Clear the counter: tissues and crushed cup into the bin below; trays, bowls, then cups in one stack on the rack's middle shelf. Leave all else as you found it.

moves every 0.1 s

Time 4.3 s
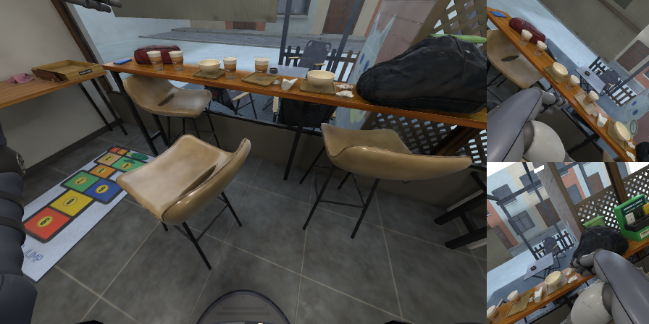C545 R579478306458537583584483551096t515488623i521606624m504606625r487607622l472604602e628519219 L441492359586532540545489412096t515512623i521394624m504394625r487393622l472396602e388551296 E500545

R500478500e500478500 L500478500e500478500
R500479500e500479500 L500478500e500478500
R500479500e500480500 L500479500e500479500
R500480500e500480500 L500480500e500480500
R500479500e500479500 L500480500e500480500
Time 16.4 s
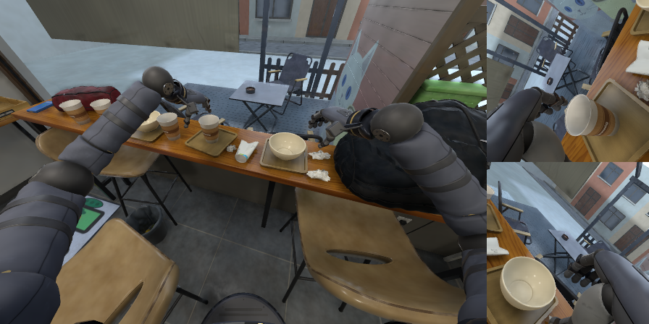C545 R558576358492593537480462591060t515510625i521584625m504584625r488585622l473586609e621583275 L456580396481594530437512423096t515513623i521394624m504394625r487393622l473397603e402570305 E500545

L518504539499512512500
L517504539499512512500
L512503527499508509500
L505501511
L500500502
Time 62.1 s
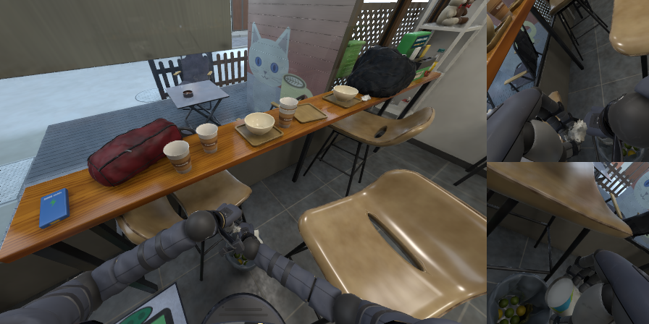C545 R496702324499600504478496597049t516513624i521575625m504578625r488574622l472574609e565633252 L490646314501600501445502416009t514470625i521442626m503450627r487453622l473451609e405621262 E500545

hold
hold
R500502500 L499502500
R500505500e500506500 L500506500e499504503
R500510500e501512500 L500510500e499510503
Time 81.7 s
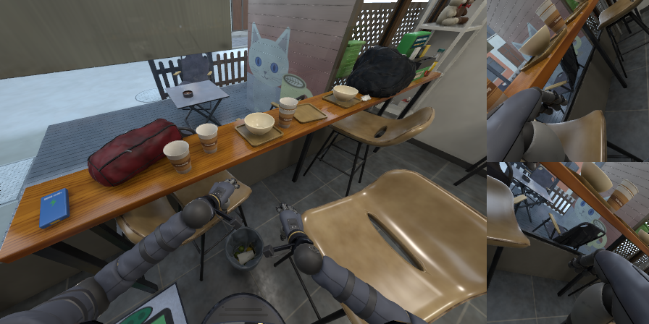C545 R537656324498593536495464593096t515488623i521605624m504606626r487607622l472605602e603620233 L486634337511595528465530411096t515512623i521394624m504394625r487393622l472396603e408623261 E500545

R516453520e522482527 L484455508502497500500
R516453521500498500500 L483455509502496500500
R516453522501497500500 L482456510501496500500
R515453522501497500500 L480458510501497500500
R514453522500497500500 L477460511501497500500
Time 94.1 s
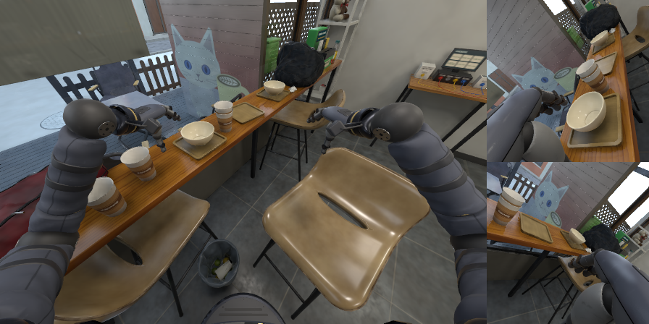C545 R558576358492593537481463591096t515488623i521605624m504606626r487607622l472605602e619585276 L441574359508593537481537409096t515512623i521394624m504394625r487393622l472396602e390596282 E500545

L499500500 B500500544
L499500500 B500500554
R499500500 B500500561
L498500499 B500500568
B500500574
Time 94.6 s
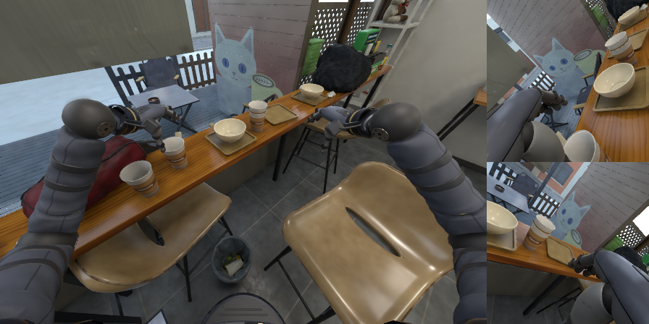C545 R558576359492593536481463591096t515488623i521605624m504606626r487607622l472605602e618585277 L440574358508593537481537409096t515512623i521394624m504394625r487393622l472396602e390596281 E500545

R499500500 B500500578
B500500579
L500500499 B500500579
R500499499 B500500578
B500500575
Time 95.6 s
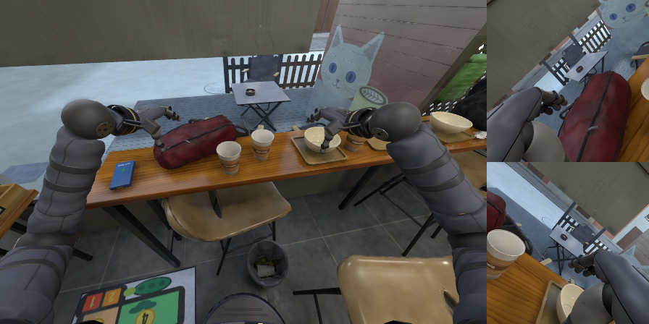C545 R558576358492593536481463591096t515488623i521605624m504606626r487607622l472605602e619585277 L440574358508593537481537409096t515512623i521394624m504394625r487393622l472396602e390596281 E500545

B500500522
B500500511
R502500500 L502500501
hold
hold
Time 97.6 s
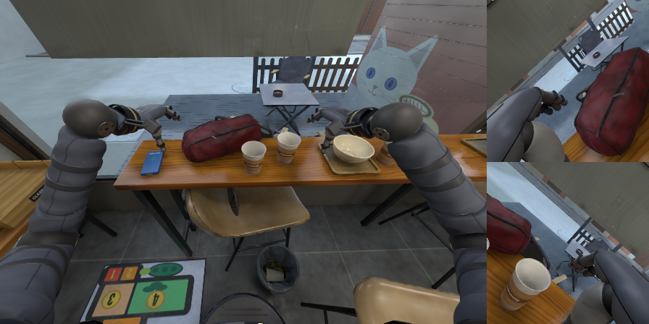C545 R558576358492593536481463591096t515488623i521605624m504606626r487607622l472605602e620585274 L441574358508593537481537409096t515512623i521394624m504394625r487393622l472396602e392596284 E500545

R499500500 B500500532
L502500500
R504500499
hold
R501500500 L501500500
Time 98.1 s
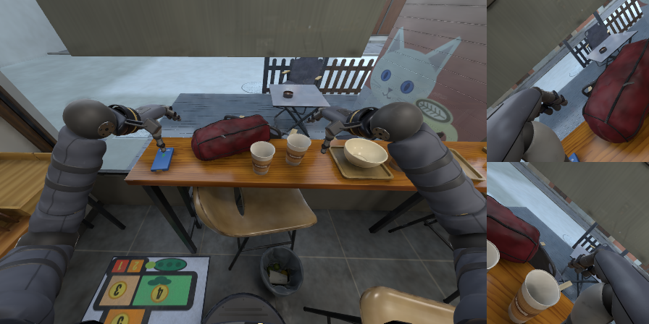C545 R558576358492593536481463591096t515488623i521605624m504606626r487607622l472605602e618585276 L440574359508593537480537409096t515512623i521394624m504394625r487393622l472396602e390596282 E500545

L499500500
hold
hold
hold
hold
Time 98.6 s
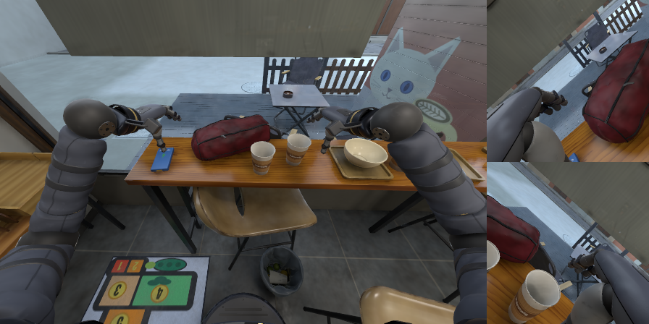C545 R558576358492593536481463591096t515488623i521605624m504606626r487607622l472605602e619585276 L441574359508593537481537409096t515512623i521394624m504394625r487393622l472396602e390596282 E500545

hold
hold
hold
hold
hold
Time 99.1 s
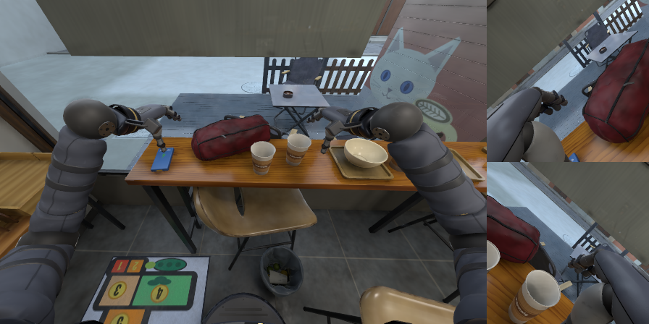C545 R558576358492593536481463591096t515488623i521605624m504606626r487607622l472605602e619585276 L441574359508593537481537409096t515512623i521394624m504394625r487393622l472396602e390596282 E500545

hold
R518504500499501493500 L518502501500506504500
R537508501499502485500 L537504501500513508500
R547511502498502482500 L547505502500516510500
R547512501498502483500 L548505502500516510500
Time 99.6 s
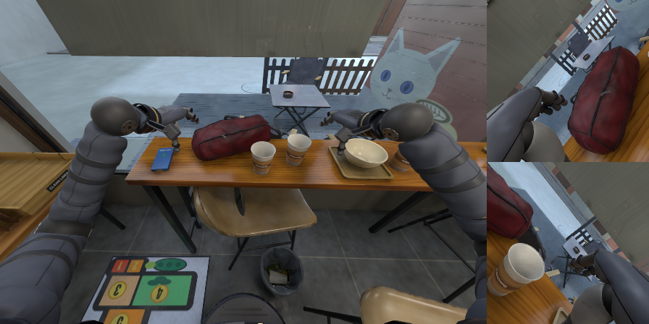C545 R574580359512593534476469592096t515488623i521605624m504606626r487607622l472605602e623582271 L456576359503593535461534415096t515512623i521394624m504394625r487393622l472396602e395595288 E500545

R545511501498502483500 L546505502500516510500
R543510501498502482500 L544505501501516510500
R543510501498503482500 L543506501501516509500
R544511501499503482500 L544506502500516509500
R546512502499502482500 L545505502500515510500
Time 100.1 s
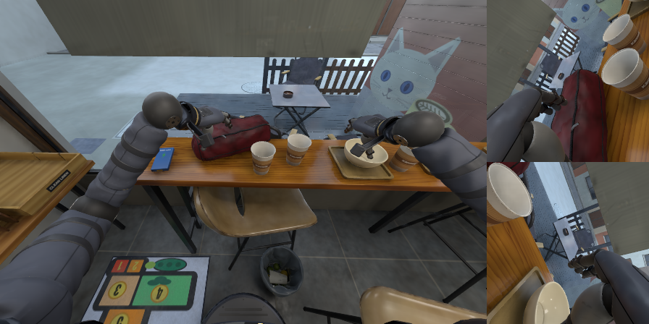C545 R599585360543585531472480594096t515488623i521605624m504606626r487607622l472605602e630576262 L480579360496593536432524431096t515512623i521394624m504394625r487393622l472396602e408592299 E500545

R546512502498502482500 L546505501500515510500
R545512501498502482500 L545505501500516509500
R543511501499502482500 L544505501500516509500
R544512501499502482500 L544505501501516509500
R545512502498503483500 L545505501501516509500
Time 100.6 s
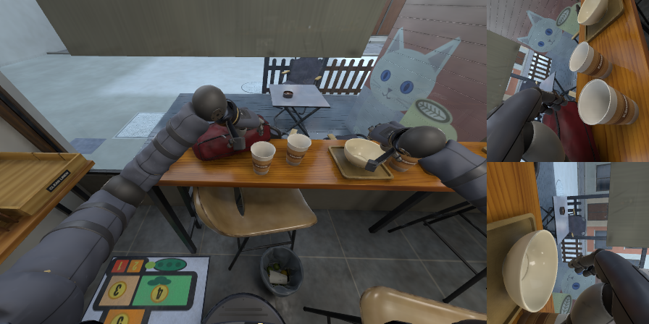C545 R624591360570567526471493596096t515488623i521605624m504606626r487607622l472605602e633571255 L504582361490592538412510454096t515512623i521394624m504394625r487393622l472396602e424585309 E500545

R545512502498503483500 L545505502500515510500
R542512501499502484500 L542505502500514509500
R526507500499501489500 L526503500500509505500
R508502500 L508501499
R498498500
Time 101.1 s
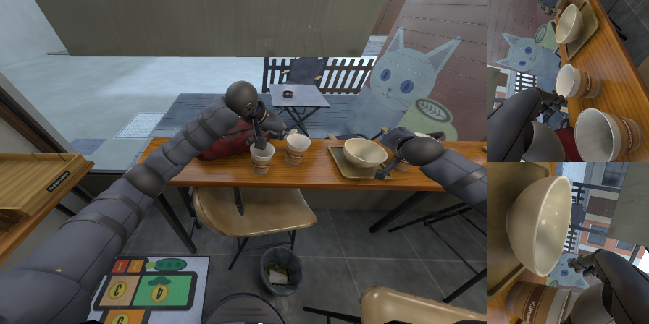C545 R638595361582553523473500596096t515488623i521605624m504606626r487607622l472605602e633570252 L517584361486591540405499469096t515512623i521394624m504394625r487393622l472396602e437580313 E500545

hold
hold
hold
R502500500 L502500500
R501500499
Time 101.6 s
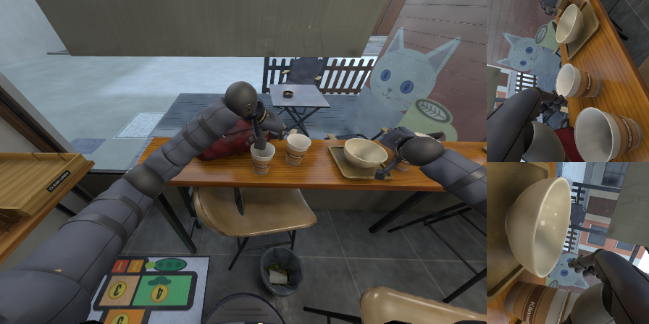C545 R639595361582553523473500596096t515488623i521605624m504606626r487607622l472605602e634570252 L517584361487591540405500469096t515512623i521394624m504394625r487393622l472396602e437580313 E500545

R500499499
hold
hold
hold
hold
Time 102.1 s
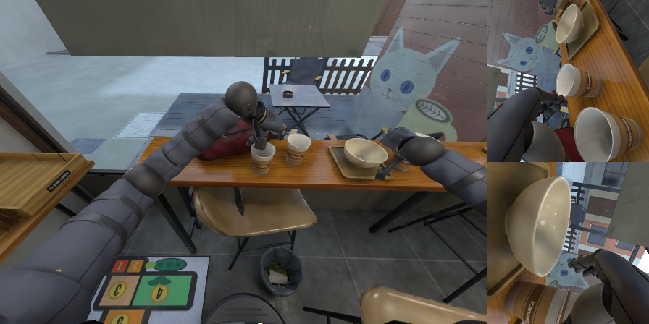C545 R639595361582553523473500596096t515488623i521605624m504606626r487607622l472605602e634570252 L517584361487591540405500469096t515512623i521394624m504394625r487393622l472396602e437580313 E500545

L500500500
hold
hold
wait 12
R511503504 L499508501501501500500
R521506507 L498516501
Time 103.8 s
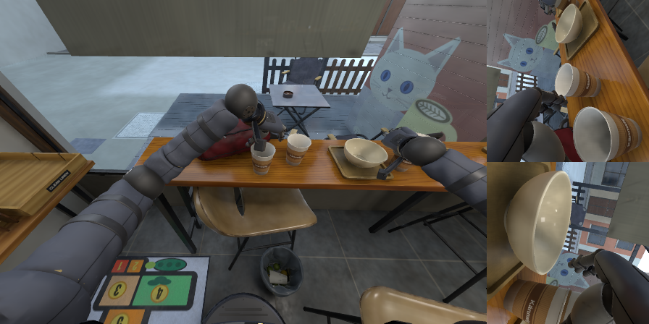C545 R642595362582553522473500596096t515488623i521605624m504606626r487607622l472605602e634570252 L517586362487590541405500470096t515512623i521394624m504394625r487393622l472396602e437581313 E500545

R525507508 L498519501
R523506508 L499517500
R522505507 L500516500
R521505506 L500515500
R520505505 L499515500
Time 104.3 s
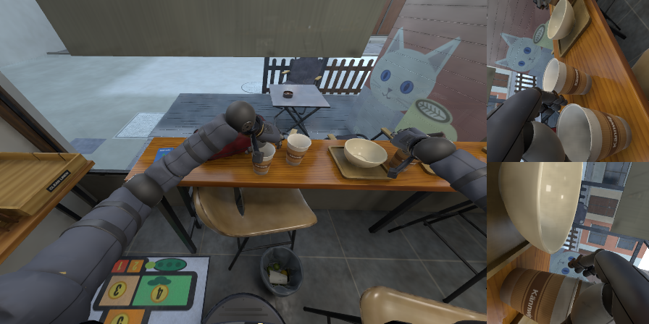C545 R654599366582553522473500596096t515488623i521605624m504606626r487607622l472605602e634571253 L517595362487590541405500470096t515512623i521394624m504394625r487393622l472396602e435586310 E500545

R518505505 L499514500
R511503503 L500509499
R504501501
L500499500
hold
hold
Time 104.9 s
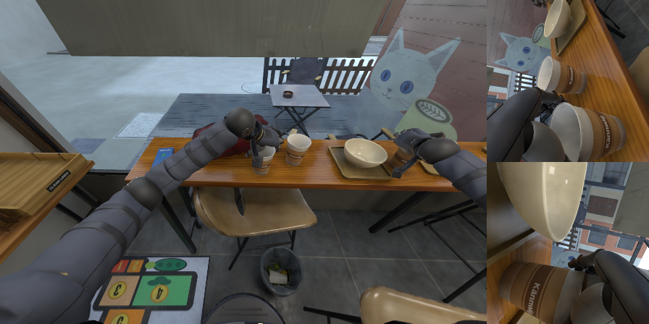C545 R658600367582553523473500596096t515488623i521605624m504606626r487607622l472605602e633572253 L517598362487590541405500470096t515512623i521394624m504394625r487393622l472396602e434588309 E500545

hold
R499499500 L499500500
hold
L499499499
hold
R499500500
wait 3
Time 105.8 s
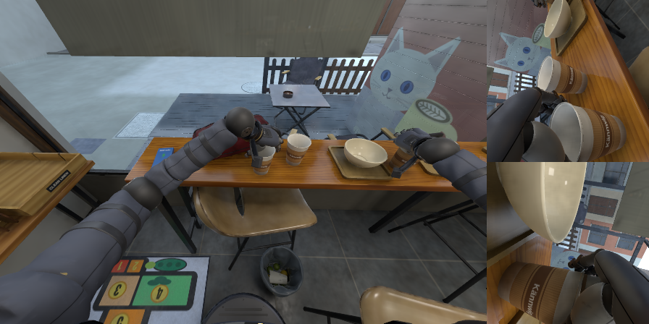C545 R658600367582553523473500596096t515488623i521605624m504606626r487607622l472605602e633572253 L517598362487590541405500470096t515512623i521394624m504394625r487393622l472396602e434588309 E500545

hold
Rt500508501i500492501m500492500r500492500l500494503 Lt500486501i500514501m500509500r500508500l500506503
Rt500511501i500488501m500488500r500488500l501491505 Lt500483501i500517501m500513500r500512500l500509505
Rt500514501i500487501m500489500r500489500 Lt500487501i500513501m500512500r500511500l500510505
Rt500507500i500491500m500489500r500489500l500494503 Lt500498501i500502501m500500501r500508500
Rt500504501i500501500m500502500r500497500l500501499 Lt500494501i499505501m500498500
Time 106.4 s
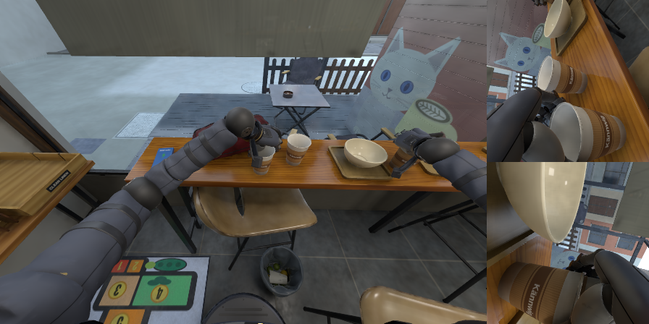C545 R658600367582553523473500596080t516498624i521592626m504593626r487593622l472597606e633572253 L517598362487590541405500470081t515501624i521406625m504405625r487407622l472408608e434588309 E500545

Rt499509502i500501501m500503500l500501500 Lt501489501i499507501m500499500r500503500
Rt499514502i500500501m500503500l501499500 Lt501487501i500508501m500502500
Rt500512501i500497500m500499499r500499500l500499501
Ri500495500m500498500l500501499 Lt500488501i500510501m500502500r500502500
hold
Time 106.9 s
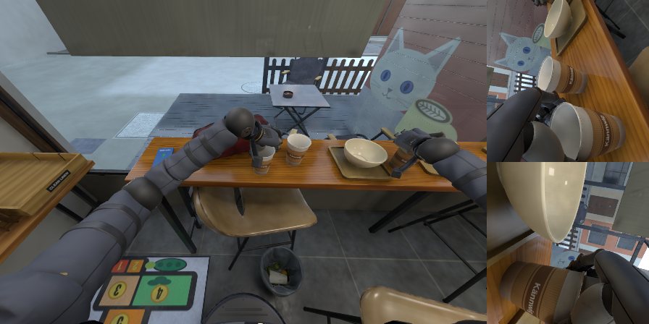C545 R658600367582553523473500596079t516500625i521593626m504596625r487594622l472598606e633572253 L517598362487590541405500470077t515498625i521406625m504405626r487409622l472409609e434588309 E500545

Rm500498500l500498501
Rl500497501
Rr501498500l500498501
R499492500t500511500i500495500m500498500l500501500 L499498500
R497479500 L499494500t501491500r500503500
R490467500501498500500t499510500r500497500l500499501 L500490500
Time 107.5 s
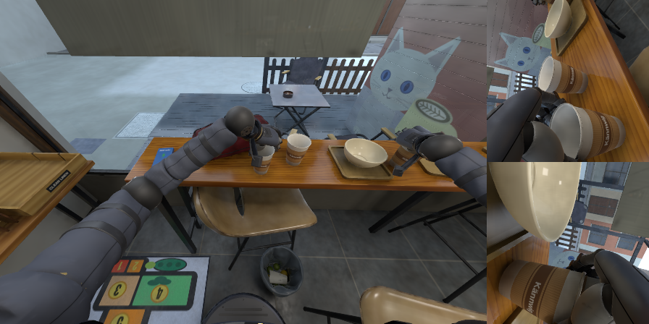C545 R657596367582553523473500596078t516501625i521593626m504595625r488593622l472597606e633571253 L517597362487590541405500470074t515496625i521408626m504406625r487410622l472409609e434588309 E500545

R481462500500496500500l500498501 L500489499
R473459500500494500500l500499500 L498490499t500491500i499509500m500501500l500501500
R469459500500494500500m500498500 L496492499
R467459501500494500500t498511501l501498501e499493509 L493494500
R467460502500494500500 L490495499t500489500m500502500r501502500
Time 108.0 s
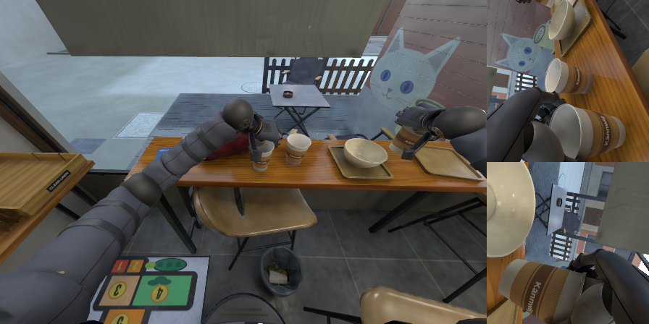C545 R643575367579553531464500593078t517500624i521592625m504594625r487592622l472595607e634567256 L515592362487590541405500470073t515496625i521409625m504406625r487411622l473413610e434585310 E500545

R466464502500494500500 L488497499500499500500
R462470502500493500500 L486499498
R459477502500493500500l499500500 L484500498
R455486502500492500500 L483500497500499500500
R452493502500491500500 L483500498
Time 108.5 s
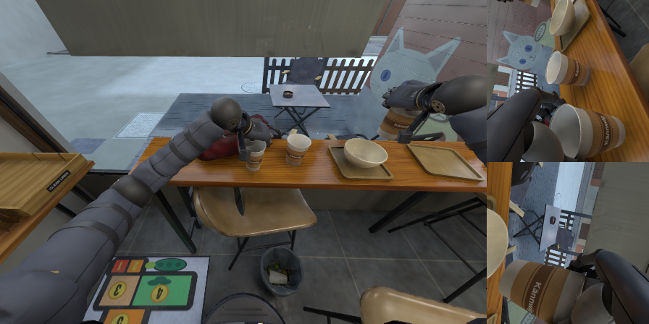C545 R622560369575553541452500588078t516501625i521592625m504594625r487592622l472596607e631567265 L508591361487590541405500468071t515495625i521409625m504408625r488411622l473414610e428586309 E500545

R450497502500490500500l501499500 L483501498499499500500
R449499503500490501500t497511500 L483501498t500490500i500509500m500502500r500503500l499498499
R449500503500490501500 L484501497500499501500
R449501503500490500500r501498500l500499501 L484500498
R449501503500490500500 L483500498500499500500
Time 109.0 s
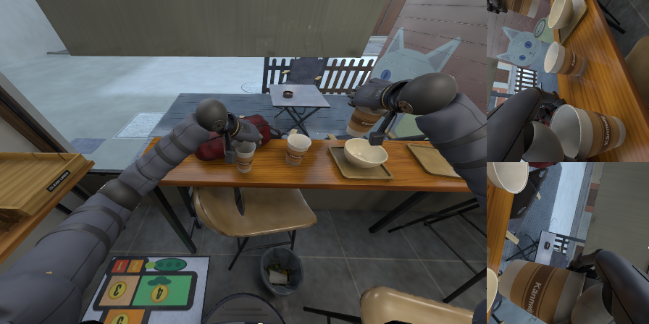C545 R595560371565553554437500577078t516500625i521592625m504594625r487592622l473595607e625571275 L499592360485590540406500467070t515495625i521410625m504409625r488412622l473415610e421587307 E500545

R449502503500491500500l499500500 L483500498
R449504503500491500500t499511501l500502499e484503522 L483501498500499500500
R449506503500490500500r500497500l500503499e483504521 L484500497500499500500
R450508502500490500500l500503499 L484500497500498500500
R451510502500490500500 L484500498
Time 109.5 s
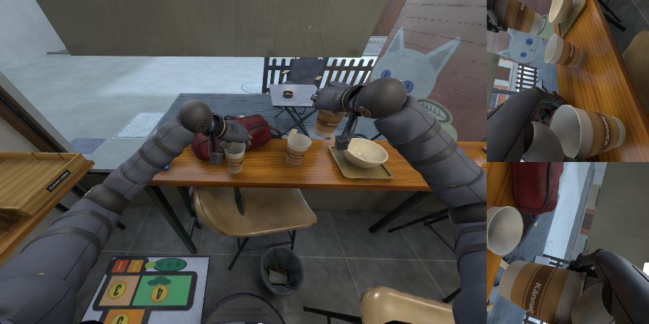C545 R567562373555553564424500565078t515501625i521593625m504595625r487592621l472598606e615574287 L490592358485590540406500465070t515495625i521411625m504409625r488412622l473415610e413588303 E500545

R451511503500491500500i499495501l500499500 L483501498
R461509503500493500500l500501500 L487500498
R481504501500496500500 L494500499
Rt500510500m500497500l500494503
Rl500502499
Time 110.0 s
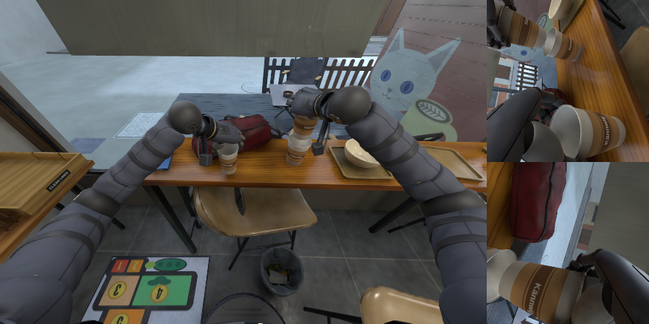C545 R551565374548553570418500557079t515501625i521593626m504595625r487592621l472598606e609577293 L485592358485590540406500465070t515495625i521411625m504409625r488412622l473415610e410589301 E500545

R502500499500500501500l500501499
Rt500511501l501500500
hold
R499500500
R500503500 L500500500
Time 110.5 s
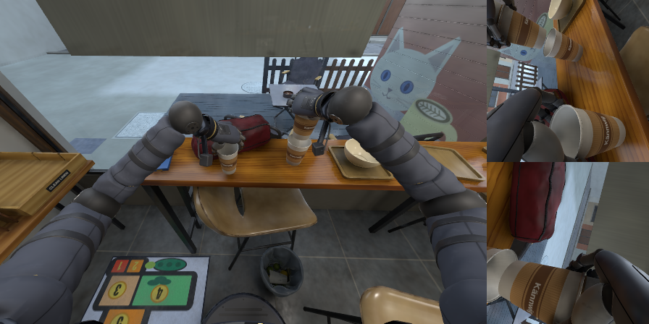C545 R551565373548553570418500557078t516500625i521593626m504595625r487592621l472598606e609577293 L485592358485590540406500465070t515495625i521411625m504409625r488412622l473415610e410589301 E500545

R500515502500501499500 L500503499500499500500
R500528503 L500507499
R499535502 L499508500t500491500
R500535501 L499508500
R500533500 L500506499m499500500
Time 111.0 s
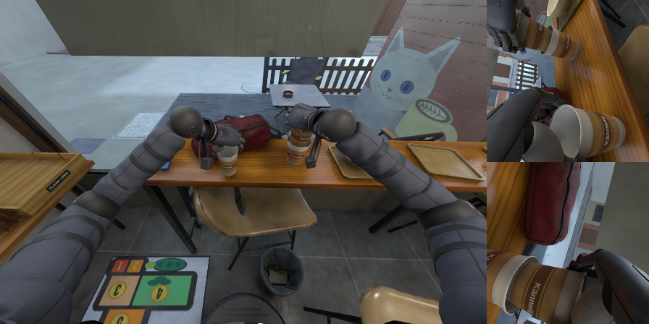C545 R551579374549553569418500558078t516500625i521593626m504595625r487592621l472598606e609583289 L485595358484590540407500464070t515495625i521411625m504409625r488412622l473415610e409590300 E500545

R500529499 L501505499i500507500
R500522499 L500504500
R500515500 L500504500
R500508500
Rl499501500
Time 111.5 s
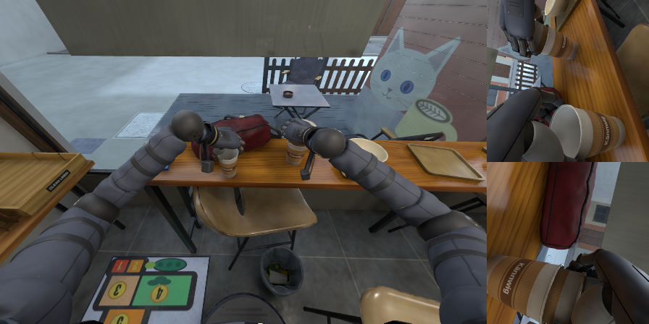C545 R551590374549553569418500558078t516500625i521593626m504595625r487592621l472598606e610588285 L485597358484590540407500464070t515495625i521411625m503409625r488412622l473415610e409591299 E500545

hold
hold
Lt500492500m501500500r499502500
hold
Rt499506500i500497500m500499500r501499500 Lt500496500i500503500r500501500l500499500
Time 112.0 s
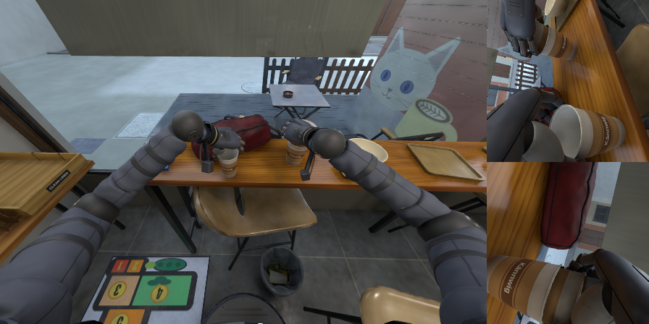C545 R551590374549553569418500558078t516500625i521593626m504595625r487592621l471598606e610588285 L485597358484590540407500464070t515495625i521411625m504409625r487413622l473414610e409591299 E500545

Rt499500500i500500501m500500501r500499500 Lt500499500i500499500m499500500r501500500l500501500
Rt500499500i500502500m500502500r500502500l500501499 Lt500501500i500498500m499498500r501498500l500499500
Rt500498500i500503500m500503500r500503500l500503499 Lt500503500i500498500m499497500r500496500l500497499
Rt500497501i500504500m500504500r500505500 Lt500504500i500497500m500496500r500495500l500496499
Rt500492500i500506500m500507500r500511500l500507496 Lt500508500i500492500m500492500r500490500l500491497
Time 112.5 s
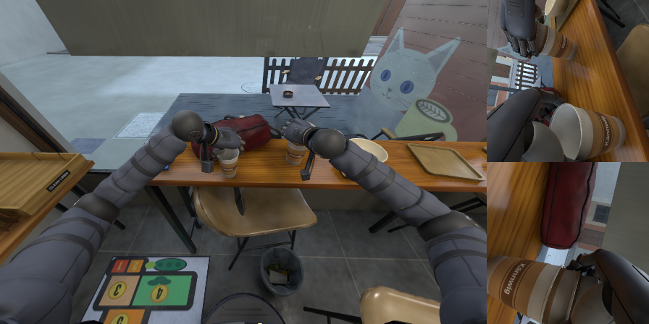C545 R551590374549553569418500558086t515497625i521597626m504598626r487595621l472600605e610588285 L485597358484590540407500464077t515498624i521407625m503406625r487409622l473412609e409591299 E500545

Rt500492499i500507499m500508500 Lt500514499i500487499m500488500r500487500l500489496
Rt500494498i500506498r501506500 Lm501490500l500491496
Ri500504499r501504500 Lr500493500l499492496
Lr500496500l499493496
Ri500503499 Ll499494497
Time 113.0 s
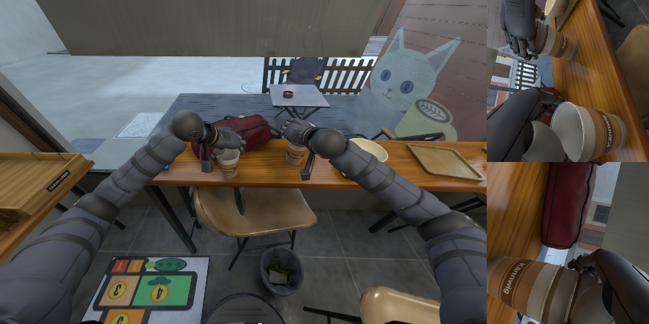C545 R551590374549553569418500558096t515488623i521604625m504606626r488607622l472605602e610588285 L485597358484590540407500464096t515512623i522394624m504394626r487394622l473400604e409591299 E500545

hold
hold
hold
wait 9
R499499499
R495498493 L500498500
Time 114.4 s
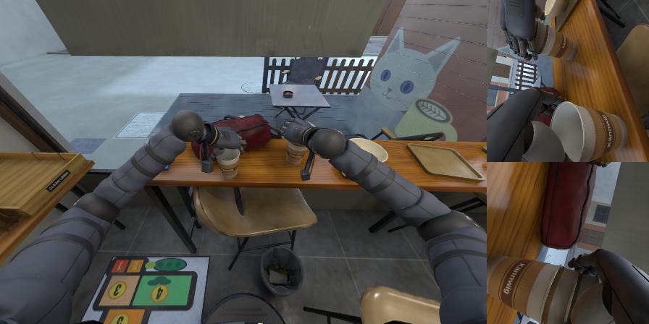C545 R551590374549553569418500558096t515488623i521606624m504606626r488607622l472605602e610588285 L485597358484590540407500464096t515512623i522394624m504394626r487393622l472396602e409591299 E500545

R489495485 L500495500
R485494479 L500490499
R484493477 L500485499
R484493478 L500481500
R484492478 L500481500
